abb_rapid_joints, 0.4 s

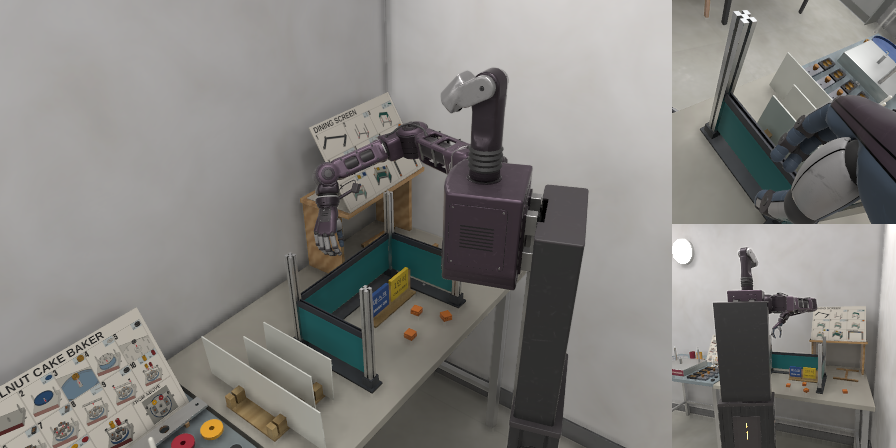R joints 88 48 -101 92 120 -68 -54, 447 -141 329, -21 -13 -97, -6 99 -12, 24, tips 13 21 105, 18 57 105, 4 57 105, -11 58 102, -23 60 92. Torso joints 871. Base. Camera -99 1060 1157, 36 -79 -50, -92 -38 -7
MoveAbsJ [87.7,47.7,-100.5,91.8,120.3,-68.0,-54.1], vmax, fine, tool0;
g_MoveTo 24.2;
Set_thumb [12.8,20.6,104.7];
Set_index [18.1,57.5,105.0];
Set_middle [3.7,57.4,105.1];
Set_ring [-10.6,57.9,102.0];
Set_little [-22.8,59.8,91.6];
Set_torso [870.6];
Set_base [0.0,0.0,0.0];

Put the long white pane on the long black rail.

MoveAbsJ [87.6,48.3,-100.5,92.1,120.4,-68.1,-54.5], vmax, fine, tool0;
g_MoveTo 24.0;
Set_thumb [12.7,20.7,104.7];
Set_index [18.1,57.4,105.1];
Set_middle [3.8,57.2,105.0];
Set_ring [-10.6,57.4,102.0];
Set_little [-22.9,59.9,91.6];
Set_base [17.3,94.6,8.8];
